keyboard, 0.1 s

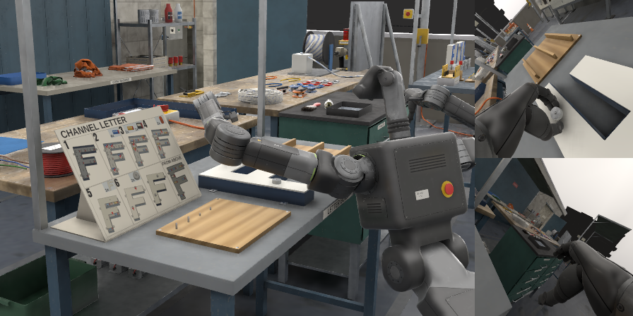R 639 406 2256, -11 77 63, -13 -64 75, 86, tips 15 -4 124, 21 98 125, 4 97 125, -13 98 122, -27 94 107. L -11 520 1944, -1 100 -1, -70 -1 -71, 30, tips 14 -23 124, 24 -68 125, 6 -68 125, -10 -43 56, -22 -41 51. Base. Camera 566, 0 25 97, 100 -1 0

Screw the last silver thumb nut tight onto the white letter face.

L> s1 q10
